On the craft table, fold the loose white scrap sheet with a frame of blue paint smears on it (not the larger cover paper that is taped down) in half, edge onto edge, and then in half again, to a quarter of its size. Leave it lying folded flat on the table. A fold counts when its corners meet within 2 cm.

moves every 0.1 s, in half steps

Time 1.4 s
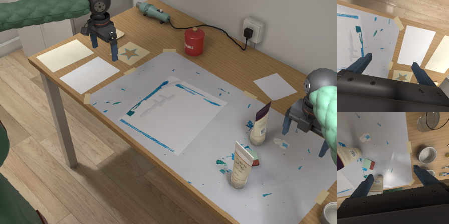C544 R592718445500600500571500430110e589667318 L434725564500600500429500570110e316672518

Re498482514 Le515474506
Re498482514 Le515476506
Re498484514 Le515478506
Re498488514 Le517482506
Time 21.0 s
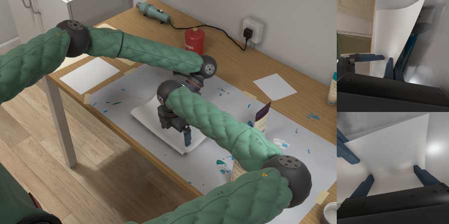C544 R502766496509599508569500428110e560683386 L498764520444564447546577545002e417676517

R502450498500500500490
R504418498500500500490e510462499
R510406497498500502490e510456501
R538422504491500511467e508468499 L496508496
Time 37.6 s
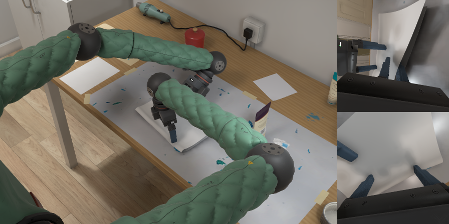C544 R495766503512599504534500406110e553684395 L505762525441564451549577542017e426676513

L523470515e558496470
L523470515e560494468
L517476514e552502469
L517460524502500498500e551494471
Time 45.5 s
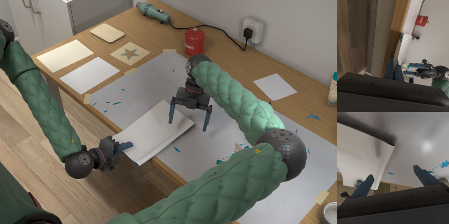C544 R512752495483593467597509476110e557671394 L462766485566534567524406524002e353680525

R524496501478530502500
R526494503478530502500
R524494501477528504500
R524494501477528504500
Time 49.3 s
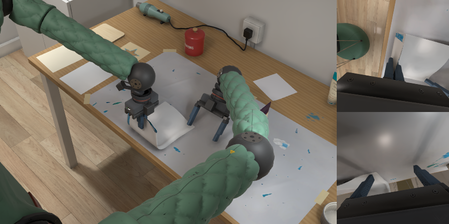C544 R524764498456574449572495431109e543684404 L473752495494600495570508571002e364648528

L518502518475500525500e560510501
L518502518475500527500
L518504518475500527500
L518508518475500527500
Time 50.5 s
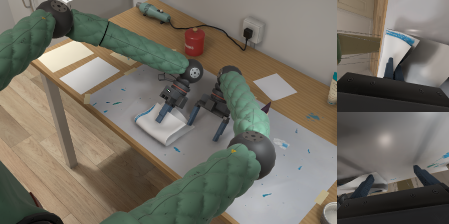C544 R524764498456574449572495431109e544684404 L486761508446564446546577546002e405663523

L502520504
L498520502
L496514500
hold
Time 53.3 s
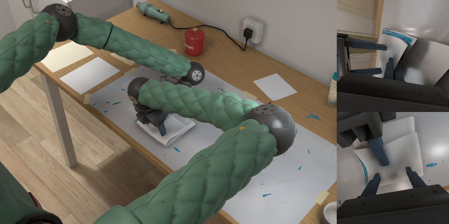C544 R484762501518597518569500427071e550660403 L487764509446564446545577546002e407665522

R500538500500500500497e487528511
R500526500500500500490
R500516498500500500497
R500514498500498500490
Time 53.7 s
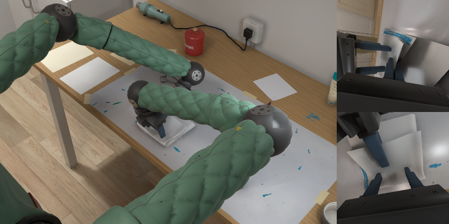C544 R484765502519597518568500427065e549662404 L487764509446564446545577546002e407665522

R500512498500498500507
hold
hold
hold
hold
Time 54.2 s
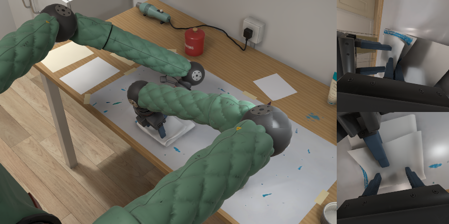C544 R484765502519596518569500427067e549662404 L487764509446564446545577545002e407665522

R500484496500498502540
R503454494500498502540
R514434481496500504521e522470478
R528430463491500509500e534470465
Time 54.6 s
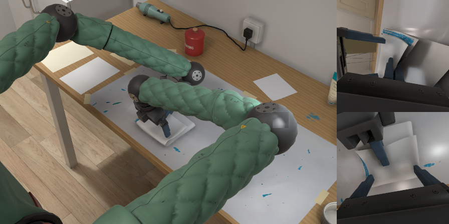C544 R484759501518597518569500428110e552657401 L487764509446563445545577545002e408665522

R548448443486500517500e553484441
R564474429480500522500e558506430
R581484440475500525500e552520433
R590488468475500525500e538530446
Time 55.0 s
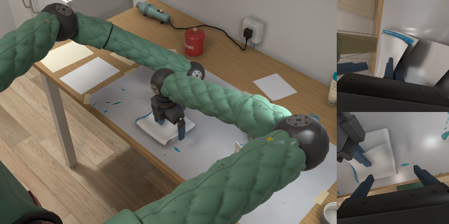C544 R498750488503600503569500427110e564654387 L487764509446564446545577546002e407665522

R590494504477500524500e515538477
R591496536480500520500e493538505
R587500548482500520500e479540528 L494508499
R581502547482500520500e470540537
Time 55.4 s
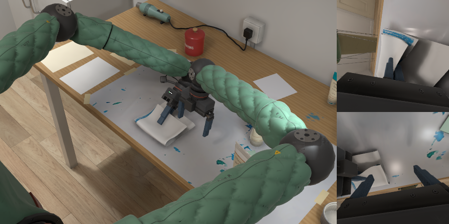C544 R518749494486598487569500427110e565661385 L487764509446564445545577545002e407665522

R561508535478500520500e459546548
R534514518474498521500e450552557
R511520507471498523500e441556564 L496508498
R500522502469500523500e435558563
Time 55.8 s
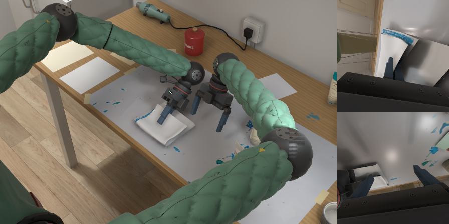C544 R527753499470590469570498428110e557669394 L487764509446564445545577545002e407665522

R494522497469500523500e428558567
R493522493472498521500
R493524493478498516500
R491530491487500509500
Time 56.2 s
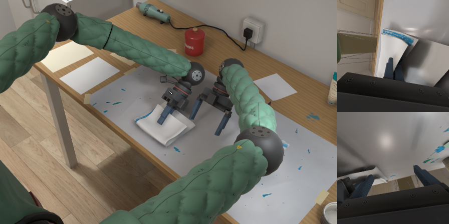C544 R526758499457576451571494429110e546679403 L487764509446564445545577545002e407665522

R489534489
R491534487 L496504498
R495518491 L496492498
L498480500502502500500
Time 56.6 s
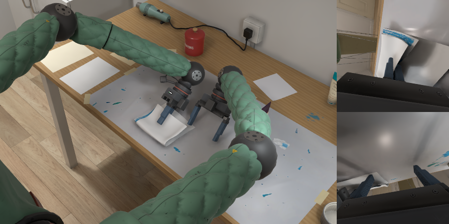C544 R524764498455574450570495429110e544683404 L487763509446564446545577546002e407665522

L509476511
R497506494 L520482520500504500500
L525492525500506500500
L527496527502506500500e557518480
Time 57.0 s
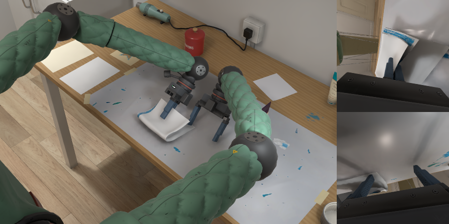C544 R524764498455574450570495429109e544683403 L490760513444564447546577544002e410664521

Re471510525 L529498527502504500500e559516478
L527498525502504500500
L515512514
R497506494 L504522502
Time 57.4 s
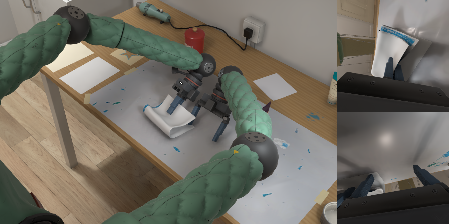C544 R524764498455574450570495429110e545683403 L496761518442564449547577542002e417666518

L500524500
L500518500502500498500
L498512498
hold
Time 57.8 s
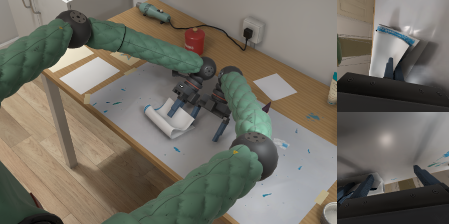C544 R524764498455574450570495429110e545683403 L496764518442564449548577542002e419668517

hold
L498492496
L498480498e513500495
L506480505e521502490
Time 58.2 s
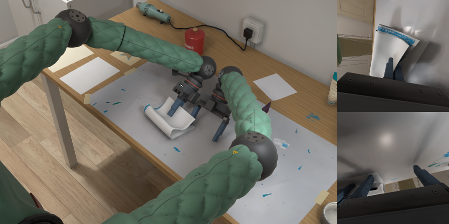C544 R524764498455574450570495429109e545684403 L496762518442564449548577543002e418667518

L511492509e534512484
L507504507e532520483
L502510502e526528487
L500514500e524530486
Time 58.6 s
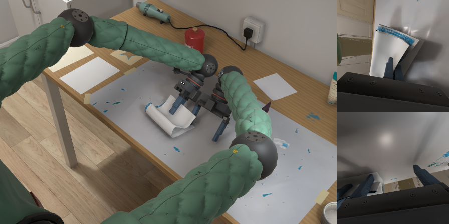C544 R524764498455574450570495429109e544683403 L498763520442564449548577543002e420667517

R498506496 L498516498
R502506500
R506504505
R507496507
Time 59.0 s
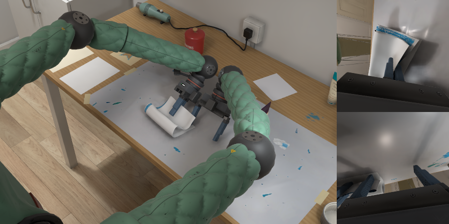C544 R525764499455574450571495429110e543684405 L498764520443564449548577543002e421669516

R509486509
R526476517
R540470520502500496500
R535466514511502489500e488476517
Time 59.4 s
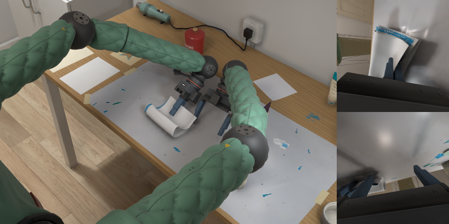C544 R530760503456575450571494429110e539682408 L498764520442564449547577542002e421669516

R518462504520504480500
R507460495524506479500 L498508496
R495460489528504479500
R485462486528502479500
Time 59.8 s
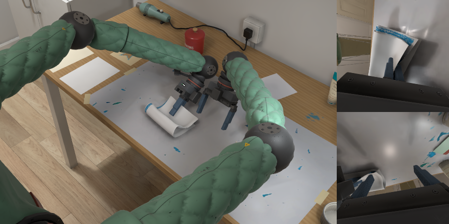C544 R532752503468588465568496426110e553670398 L498764520442564449547577542002e421669516

R477462485526502479500e538458464
R466466482526500479500e534460463
R452472477526500479500e527462471 L496506498
R435486469525500477500
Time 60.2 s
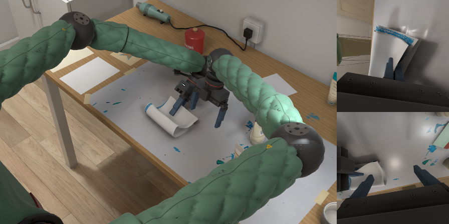C544 R525746499483597484567500426110e563659388 L498764520442564449547577542002e421669516

R423490469523500476500
R416500481520500478500
R412500498518500480500
R413506519514500485500e460494554 L498508496
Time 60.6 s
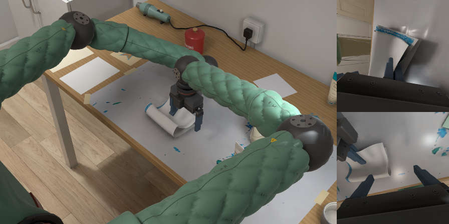C544 R507746496500600500567500426110e563652388 L498764520442564449548577542002e421669516

R415508537511500489500
R418510547509500489500
R429512547507500491500e441514566
R455504527507500495500e461510542
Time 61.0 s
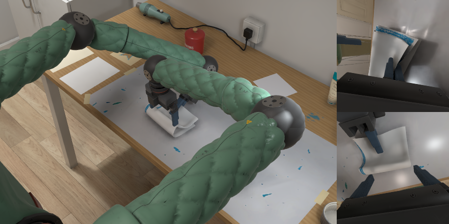C544 R489749505509599507567499426110e551651402 L498764520442563449547577542002e421669516

R485498506
hold
R502498496
R500498498500500500460 L498506496
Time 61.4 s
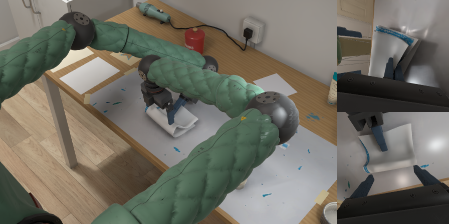C544 R488749506509599509567500426110e550651403 L498764520442563449547577542002e421669516

R504508504500502500500
R505520509500504500500
R502534502
R496542496
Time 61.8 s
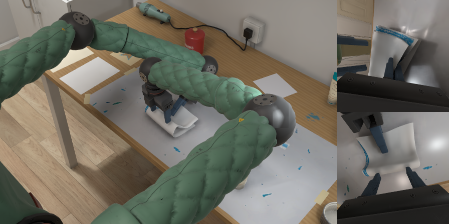C544 R488753508509599508565500424070e549655404 L498764520442564449547577542002e421669516

R495542491 L496508496
R493538491e489532509
R489534489e489528509
R487532487e494528503
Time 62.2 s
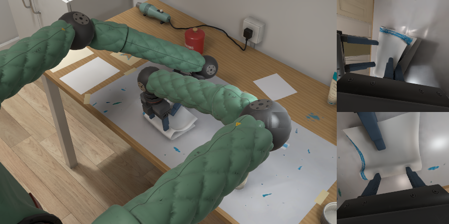C544 R486761506510599508565500424070e548659405 L498764520442564449548577543002e421669516

R489534487e494532503
R491536489e491534505 L498506496
R495528491
R497514494
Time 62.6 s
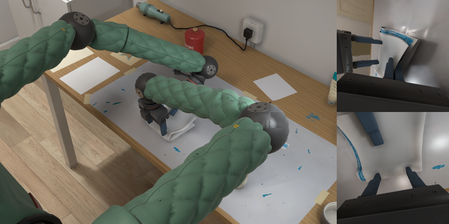C544 R485765505510599509566500424069e547661405 L498764520442564449548577543002e421669516

R499480494
R496450498
R486452519e487488513
R476474536e466500531
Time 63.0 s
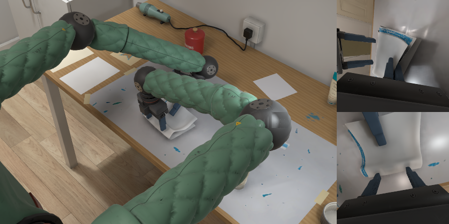C544 R484759505510599509565500424070e547658406 L498764520442563449547577542002e421669516

R479514524
R490542503 L496506496
R497546494
R499534494
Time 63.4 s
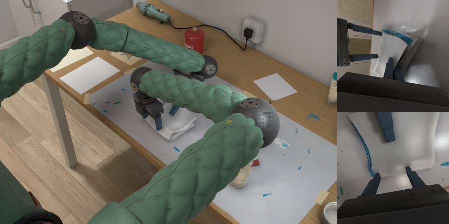C544 R480764510509599508566500425070e543662409 L498764520442564449548577543002e421669516

R501524494
R500512496
R500478496e500494500
R503448494e506476497
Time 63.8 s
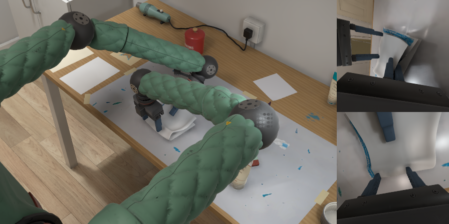C544 R480764509510599508566500425070e543662409 L498764520442564449548577543002e421669516

R518452480e520482484
R534472465e531490471
R543488456e536498466
R539496460e532504467 L498506496
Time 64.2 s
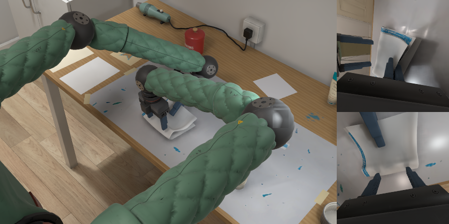C544 R486757504510599508566500424070e550656403 L498764520442564449548577543002e421669516

R521522472e514522485
R502544486e496538502
R492548495e487544511
R496536498e489532509 L496504498
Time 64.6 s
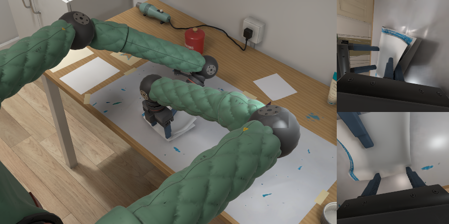C544 R489764500510599508565500424070e551660401 L498764520442564449548577543002e421669516

R497524494 L496492496
L498480496
L498480496
hold
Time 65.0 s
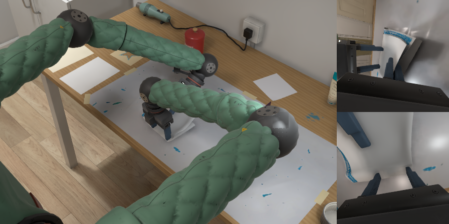C544 R488766500510599509566500424070e551660401 L497762520443565450548576543002e420667517

hold
hold
L500496496500500500515
hold
hold
